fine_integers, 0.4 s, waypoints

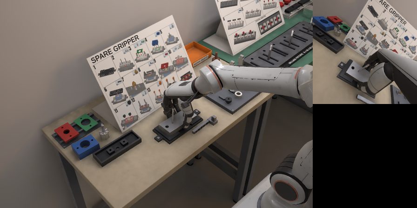R 505 62 36, 0 2 -100, 100 3 0, 52, tips 21 29 177, 29 102 178, 5 103 178, -18 103 173, -39 100 155. Base. Camera -169 690 942, 58 -46 -67, -65 -76 -4
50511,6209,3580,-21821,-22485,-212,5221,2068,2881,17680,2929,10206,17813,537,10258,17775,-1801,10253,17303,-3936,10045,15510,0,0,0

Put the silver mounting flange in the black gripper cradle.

50229,6186,4380,-21862,-22524,-168,3770,2121,5685,17076,2881,8726,17512,571,9486,17545,-1766,9854,17201,-3929,10030,15509,25,-12,-1
